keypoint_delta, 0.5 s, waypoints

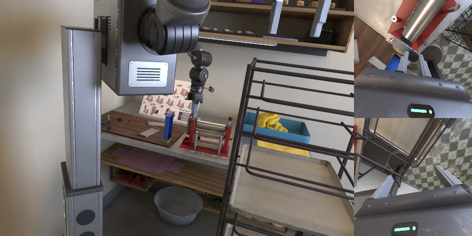R 267 -28 637, 0 100 0, 45 0 -89, 110. L 131 406 1304, 0 100 0, 16 0 -99, 24. Base. Camera 1423, 3 32 95, 99 -10 0

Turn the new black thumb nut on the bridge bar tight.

R501500500 L501500499476501536524500469 B500500500
